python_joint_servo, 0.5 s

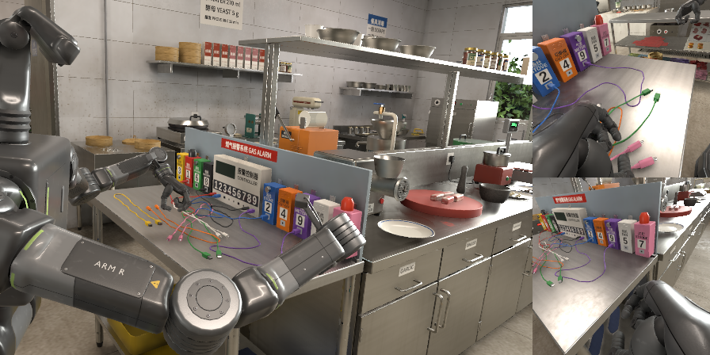R joints 73 16 -53 57 100 -72 -3, 577 9 133, -48 47 -74, 71 71 0, 10, tips 18 29 106, 17 65 108, 7 43 74, -10 40 66, -21 40 59. L joints 2 64 33 65 100 -99 -37, 334 576 85, -16 -47 -87, -95 32 0, 10, tips 17 -29 106, 18 -65 107, 7 -43 74, -10 -40 66, -22 -39 60. Torso joints 248. Base. Camera 278 -819 526, 26 94 -21, 97 -25 6
right.servo_j([1.276, 0.277, -0.931, 0.992, 1.746, -1.251, -0.045])
right.gripper.move(0.010)
right.move_thumb(0.018, 0.029, 0.106)
right.move_index(0.017, 0.065, 0.108)
right.move_middle(0.007, 0.043, 0.074)
right.move_ring(-0.010, 0.040, 0.066)
right.move_little(-0.021, 0.040, 0.059)
left.servo_j([0.031, 1.116, 0.578, 1.132, 1.749, -1.726, -0.649])
left.gripper.move(0.010)
left.move_thumb(0.017, -0.029, 0.106)
left.move_index(0.018, -0.065, 0.107)
left.move_middle(0.007, -0.043, 0.074)
left.move_ring(-0.010, -0.040, 0.066)
left.move_little(-0.022, -0.039, 0.060)
torso.move(0.248)
base.move(0.000, 0.000, 0.000)

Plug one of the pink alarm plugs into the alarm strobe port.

right.servo_j([1.276, 0.277, -0.929, 0.985, 1.748, -1.254, -0.052])
right.move_thumb(0.017, 0.029, 0.107)
left.servo_j([0.029, 1.115, 0.579, 1.140, 1.748, -1.724, -0.642])
left.move_index(0.017, -0.065, 0.107)
left.move_middle(0.006, -0.043, 0.075)
left.move_little(-0.020, -0.039, 0.059)
base.move(0.000, -0.001, 0.000)
